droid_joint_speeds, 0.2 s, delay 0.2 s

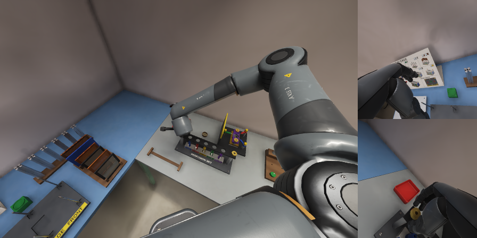R joints 91 55 -112 108 -132 66 -62, 518 -169 146, 2 -3 -100, 89 -46 3, 34, tips 17 22 124, 26 72 125, 6 72 125, -13 40 66. L joints 35 141 -62 111 -91 52 -101, 347 601 358, 0 0 -100, -23 -97 0, 96, tips 17 13 122, 29 -106 123, 6 -107 125, -18 -107 121. Torso joints 727. Base. Head -17 48. Camera 124 -25 721, 64 -20 -74, -30 -95 0

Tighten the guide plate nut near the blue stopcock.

[0.00, 0.00, 0.00, 0.00, 0.00, 0.00, 0.00, 0.72, 0.000, 0.025, 0.000, 0.000, -0.016, 0.000, 0.000, -0.024, 0.001, 0.000, 0.000, 0.000, 0.00, 0.01, 0.00, 0.01, 0.00, 0.00, 0.00, 0.00, 0.000, 0.000, 0.000, 0.000, 0.000, 0.000, 0.000, 0.000, 0.000, 0.000, 0.000, 0.000, 0.000, 0.000, 0.000, 0.00, 0.00, 0.00]
